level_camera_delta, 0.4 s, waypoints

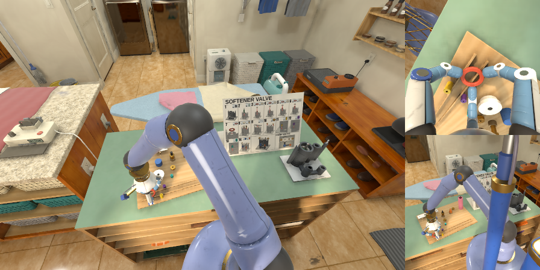R -228 735 350, 0 100 -1, -34 1 94, 40, tips 0 -28 132, 25 14 132, -24 14 133. Base. Camera 750, 0 72 69, 100 0 0

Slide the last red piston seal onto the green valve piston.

R500500500500500499493t500502499i496498500m503498500 B500500500
